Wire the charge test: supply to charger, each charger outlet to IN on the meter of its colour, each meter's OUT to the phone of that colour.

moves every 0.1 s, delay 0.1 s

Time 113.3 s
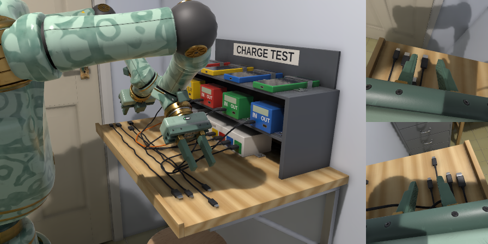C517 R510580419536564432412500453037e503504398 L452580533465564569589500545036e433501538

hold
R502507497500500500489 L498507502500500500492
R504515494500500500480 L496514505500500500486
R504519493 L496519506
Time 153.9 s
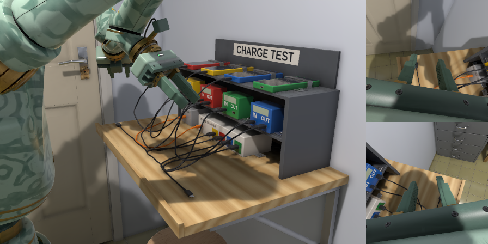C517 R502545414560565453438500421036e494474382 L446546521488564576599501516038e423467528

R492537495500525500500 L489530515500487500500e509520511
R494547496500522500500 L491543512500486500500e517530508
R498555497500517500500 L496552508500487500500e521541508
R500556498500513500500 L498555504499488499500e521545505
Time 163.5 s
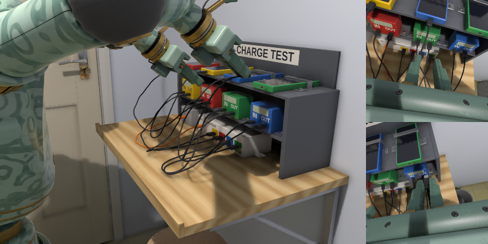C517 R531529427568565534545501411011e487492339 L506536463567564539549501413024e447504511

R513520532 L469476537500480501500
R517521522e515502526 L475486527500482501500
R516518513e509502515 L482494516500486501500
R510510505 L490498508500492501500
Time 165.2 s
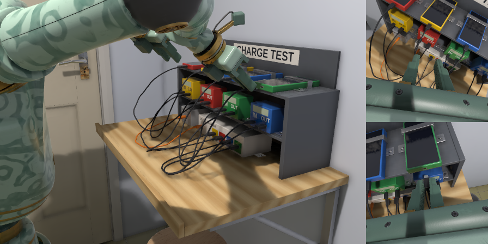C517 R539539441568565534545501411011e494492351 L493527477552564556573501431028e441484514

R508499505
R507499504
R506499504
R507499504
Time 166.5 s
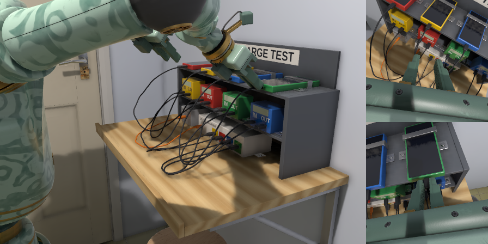C517 R544539443568564535546500411021e496492354 L493527477552564556573501431028e441484514

hold
R497498498
R490491495
R481483491500500500505
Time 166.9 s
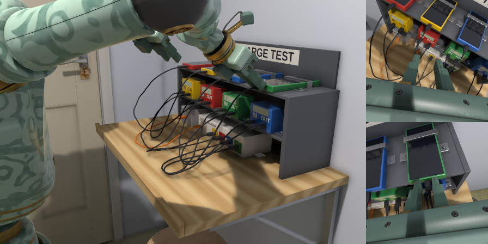C517 R543538443569564535546500411020e495492353 L493527477552564556573501431028e441484514

R472479485
R465477482500501500510e486489480
R461480480500501501500e484489480
R461484481500500501505
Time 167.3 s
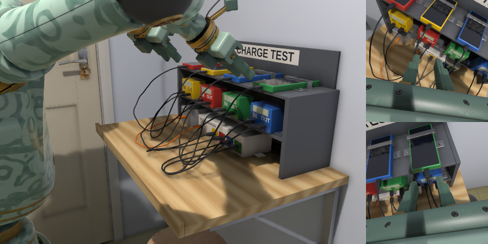C517 R531529437569563535545500411035e489488344 L493527477552564556573501431028e441484514

R468489484499500501500
R477492488
R487495494
hold
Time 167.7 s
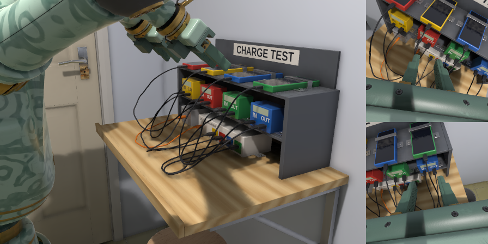C517 R518525430568564535545500411040e485487339 L493527477552564556573501431028e441484514

hold
hold
hold
hold
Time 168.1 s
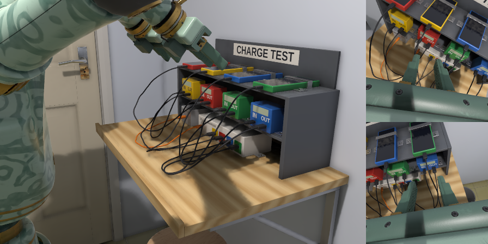C517 R518525430568564535545500411040e485487339 L493527477552564556573501431028e441484514

hold
hold
hold
hold
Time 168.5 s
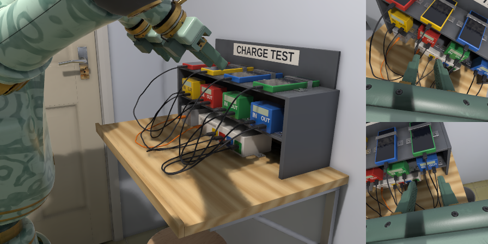C517 R518525430568564535545500411040e485487339 L493527477552564556573501431028e441484514

hold
hold
hold
hold
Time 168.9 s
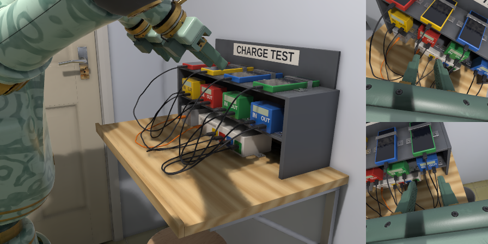C517 R518525430568564535545500411040e485487339 L493527477552564556573501431028e441484514

done
